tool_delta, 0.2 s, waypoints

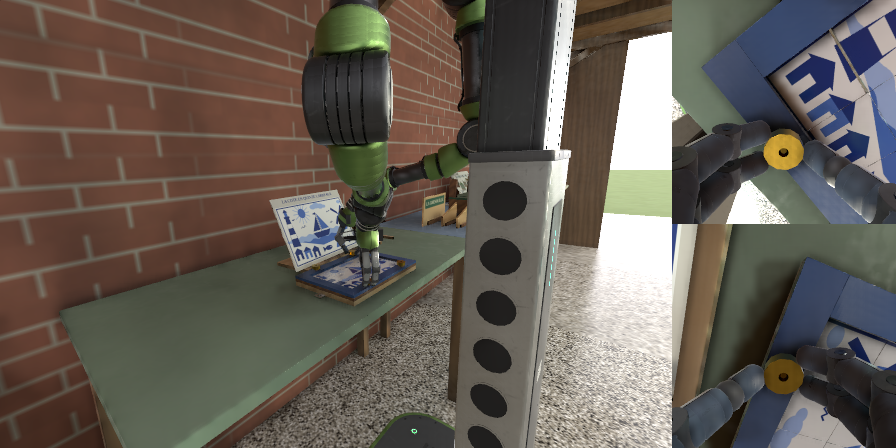R 47 309 1019, 2 100 -1, 97 -2 -26, 21, tips 0 -21 145, 12 17 146, -12 17 146. L 73 309 757, 0 100 -1, -13 1 99, 21, tips 0 21 145, 12 -18 147, -12 -17 146. Base. Camera 358, -1 21 98, 100 3 0

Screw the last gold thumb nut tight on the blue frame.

R500499499501501504511t500494500i500507500m500507500 L500501499498500505512t500506500i500493500m500492500 B500500500
